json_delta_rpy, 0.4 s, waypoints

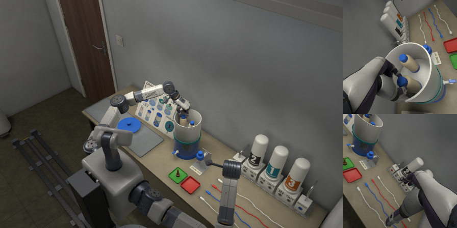R 419 -400 404, 0 0 -100, 92 39 0, 96, tips 15 -12 123, 21 106 124, 4 106 125, -13 107 122, -28 104 102. L 664 121 304, 1 0 -100, -40 92 0, 12, tips 16 -29 124, 15 -66 125, 7 -45 63, -10 -42 56, -22 -42 51. Base. Camera -320 -764 1519, 52 53 -67, 71 -71 -1

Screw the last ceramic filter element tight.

{"right": {"position": {"x": 0.8, "y": 0.0, "z": -0.1}, "thumb": {"thumb_x": 0.0, "thumb_y": 0.1, "thumb_z": 0.0}}, "left": {"position": {"x": -0.1, "y": 0.8, "z": -2.3}, "rotation": {"roll": -0.1, "pitch": 0.2, "yaw": -19.5}, "grip": 0.18, "thumb": {"thumb_x": -0.1, "thumb_y": 4.5, "thumb_z": 0.0}, "index": {"index_x": -0.1, "index_y": -3.9, "index_z": 0.2}, "middle": {"middle_x": 0.0, "middle_y": -0.1, "middle_z": 0.0}, "ring": {"ring_x": 0.1, "ring_y": 0.7, "ring_z": 0.0}, "little": {"little_x": 0.5, "little_y": 0.4, "little_z": 0.8}}, "base": {"forward": 0.0, "left": -0.1, "turn_left": 0.0}}
